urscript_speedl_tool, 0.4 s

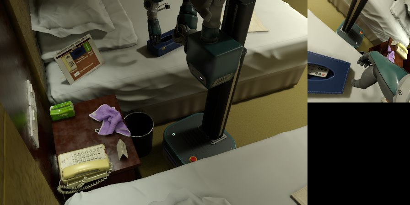R 1 1012 1517, -16 95 26, 34 30 -89, 56, tips 15 11 125, 21 82 125, 4 82 125, -12 83 122, -27 84 109. Base. Camera 1212, 0 72 69, 100 1 0

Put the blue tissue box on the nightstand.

speedl(in_tool([0.151, -0.120, 0.050, 0.07, -0.06, -0.39]), a=5)
rq_move(106)
set_thumb([0.000, 0.000, 0.000])
set_index([0.000, 0.000, 0.000])
set_middle([0.000, 0.000, 0.000])
set_ring([0.000, 0.000, 0.000])
set_little([0.000, 0.000, 0.000])
set_base([0.000, 0.000, 0.000])
